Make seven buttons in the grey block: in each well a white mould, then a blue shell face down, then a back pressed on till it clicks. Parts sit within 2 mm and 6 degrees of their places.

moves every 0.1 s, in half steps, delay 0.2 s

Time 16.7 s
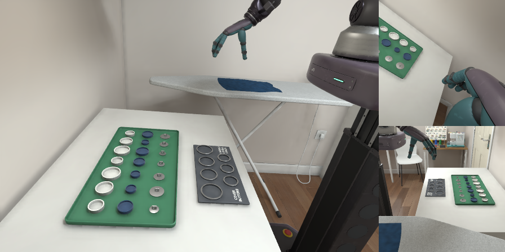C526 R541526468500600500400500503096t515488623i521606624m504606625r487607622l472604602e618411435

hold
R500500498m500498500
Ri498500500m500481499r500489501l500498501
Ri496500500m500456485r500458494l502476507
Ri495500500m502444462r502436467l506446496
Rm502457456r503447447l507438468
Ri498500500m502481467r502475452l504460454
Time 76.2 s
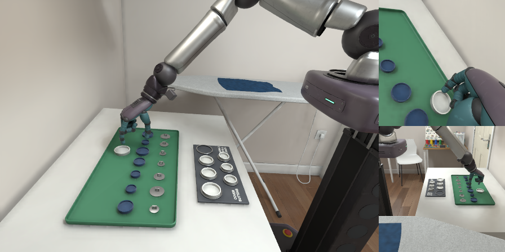C526 R458592407501600499415500448045t515506624i515588626m506543574r490540566l479539559e539476437

R484512500
hold
hold
hold
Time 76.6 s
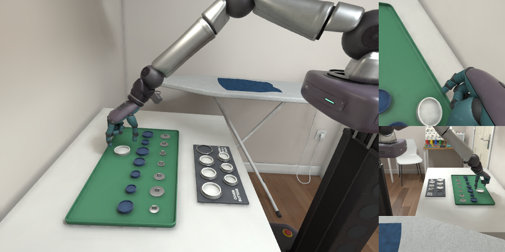C526 R449595407500600499415500448045t515506624i515588626m506543574r490540566l479539559e534482432

R500518498t500505500i501497500
R500536498
R500544498i500497500
R500536498t500504500i500496500
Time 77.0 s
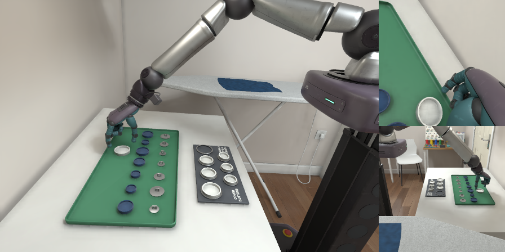C526 R449597407500600500415500448042t515508624i515587626m506543574r490540566l479539559e534483432

R502522500t500504500i500496500
R502510500i500496500
Rt500503500i500496500
Rt500503500i500495500
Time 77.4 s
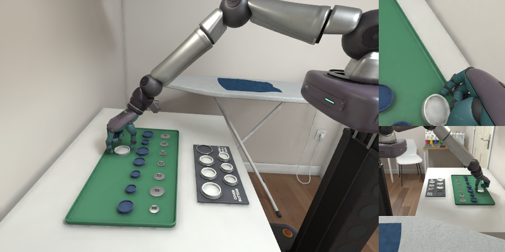C526 R449603407500600500415500448035t515513624i515582626m506543574r490540566l479539559e533489432

Rt500503500i500495500
Rt500499500i500499500
Rt500503500i500496500r500500499
Rt501508499i501492499m500500497r500500497l500500498
Rt501509499i501491499l501500497
Rt501509499i501490499m500500497r500500497
Rt500509499m500500497r500500497l501501497
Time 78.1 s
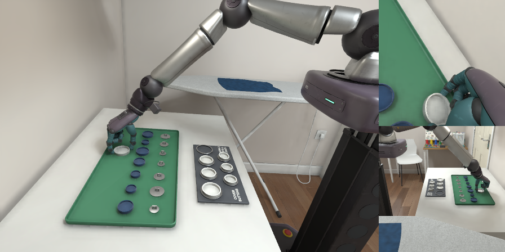C526 R449603407500600499415500448030t515515624i515579626m506543573r490540564l479539558e533489432

R502496500m500500497r500500497
R502486500m500500497r500500497l500500498
R506472501m500500497r500500497l500500498
R523458503
R548450509m500500497r500501497l500501498
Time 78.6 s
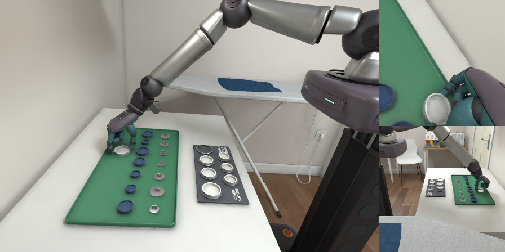C526 R449602407500600500415500448030t515516624i515578626m506544568r490540560l479540555e533488432

R583450514498500498500
R614456519497500496500m500500497l500501498
R635462522495500497500
R643470523495500497500m500501498r499501499l500501499
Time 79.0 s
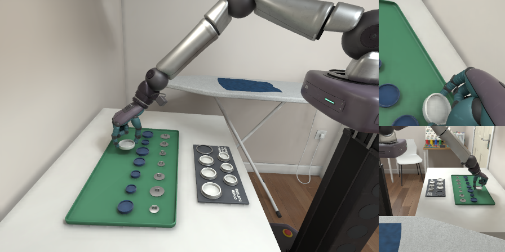C526 R455596408500600499415500448030t515516624i515578626m506544565r490541558l479540552e537480436

R645474523495500497500
R647480523495500497500
R647484523495500497500r500502499
R647488523495500497500
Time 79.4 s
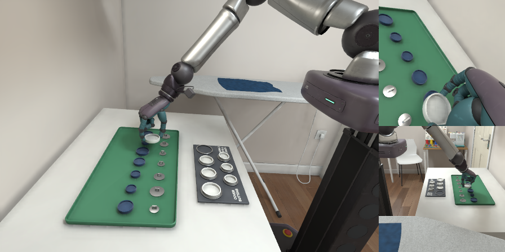C526 R480590412502600497414500448030t515516624i515578626m506544563r490541556l478542551e555469453

R645492521495500497500
R640498520495500497500
R624504518495500497500
R603510515
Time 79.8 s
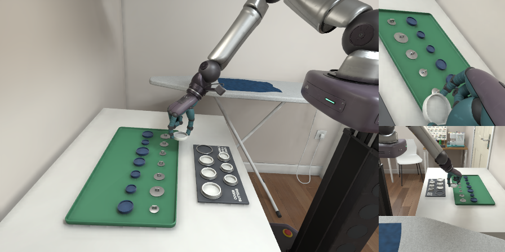C526 R504588416503600495414500448030t515516624i515578626m506545563r490543556l478542551e573467464

R570514510
R543516506
hold
R510506501
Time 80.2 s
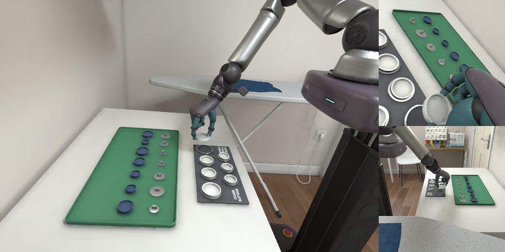C526 R519590418504600493414500448030t515516624i515578626m506545563r490543556l478542551e583469469

hold
hold
hold
hold
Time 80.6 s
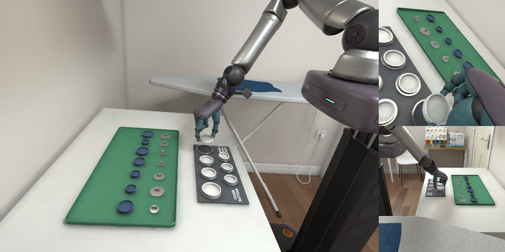C526 R521591418504600493414500448030t515516624i515578626m506545563r490543556l478542551e585470470

R502524498
R502546498
R504554497
R502546500
R502530500500498500500
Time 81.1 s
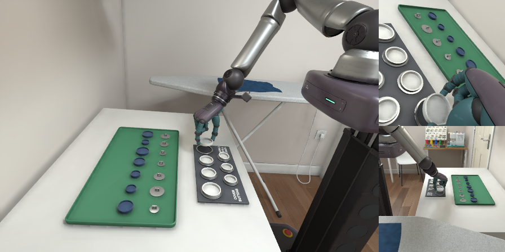C526 R521596418505600493414500448030t515516624i515578626m506545563r490543556l478542551e584473471

R500518500
R500510500
R500506500
hold
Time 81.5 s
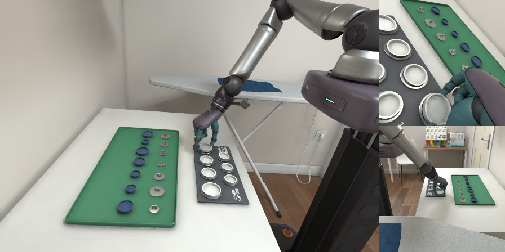C526 R521601418505600493415500448030t515516624i515578626m506545563r490543556l478542551e584480472

hold
hold
R502500500504502501500t500506499i500494499
R502498500507502503500t500501500i500499500
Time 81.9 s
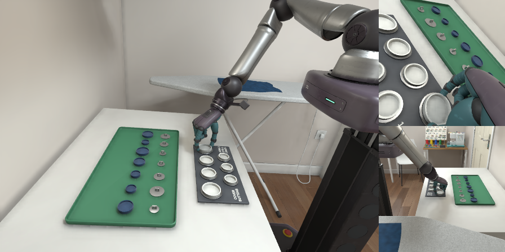C526 R521601418505600493415500448030t515516624i515578626m506545563r490543556l478542551e583480472

R502492500t500498500i500502500
R502484500505500503500t500497500i500504500
R500476500t500495500i500506500m500500501r500499501l500500501
R500468500505500503500t500495500m500499506r500498504l500499504
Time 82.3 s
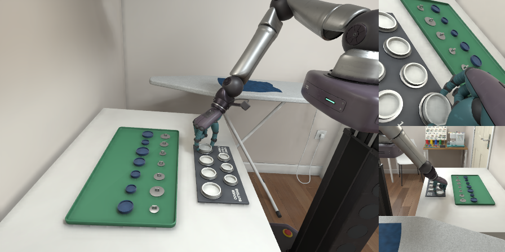C526 R521601419503600495414500448033t515514624i515580626m506545563r490543556l478542551e583480472

R498460502505500503500i500502500m500498507l500499503
R498454502507500503500m500498507r500499507l501498505
R499458504507500503500m500500506r500499505l500500503
R501468504505500503500r500500504l500500503
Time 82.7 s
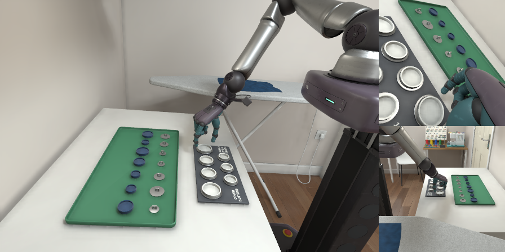C526 R521596419502600497415500448039t515509624i515585626m506543568r490541559l478541554e584475471

R500480502m500501503r500500502l500500502
Rr500500502
hold
Rt500501500l501500501
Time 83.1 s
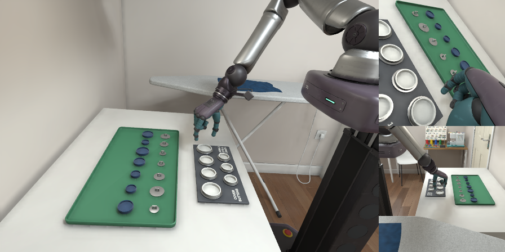C526 R520591420500600500414500448040t515509624i515584626m506543574r490541564l478540558e585469469

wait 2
R509492495t500512500i500489500l500499501
R516486487
R533488475t500511500i500489500
R547496465t500509500i500487500e524506509
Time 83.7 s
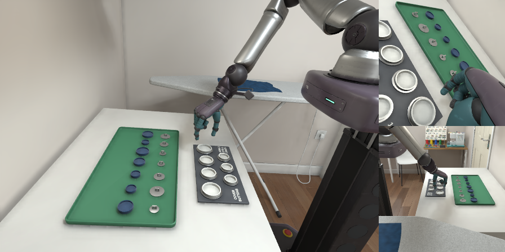C526 R521590419500600500414500448032t515514624i515579626m506543574r490540566l479539559e585469469

R562508452t500509500i500487500e527524516
R569518447t500509500i500494500e525536521
R564524452t500501500i500497499e521544521
R553526460t500504499i501493498m500500499r500500499l501500499e515544518
